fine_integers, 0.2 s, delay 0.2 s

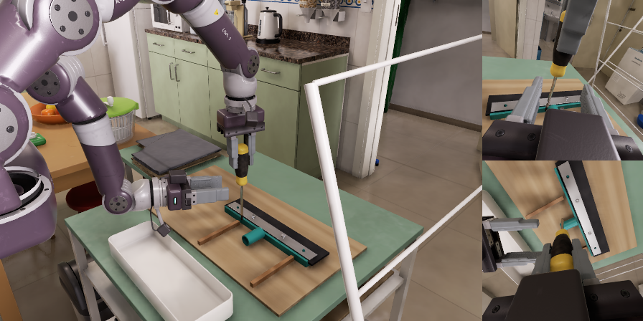R 546 -106 222, 0 0 -100, 96 -28 0, 29. L 491 -92 165, 90 -43 -7, -43 -90 9, 58. Base. Camera 21 -712 616, 59 68 -44, 75 -66 -1
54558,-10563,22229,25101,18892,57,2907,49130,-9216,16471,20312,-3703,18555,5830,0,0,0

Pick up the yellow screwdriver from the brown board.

57958,-9502,22343,17166,25989,412,1892,50425,-10971,12366,24612,-2197,14980,5830,-13,-18,-2
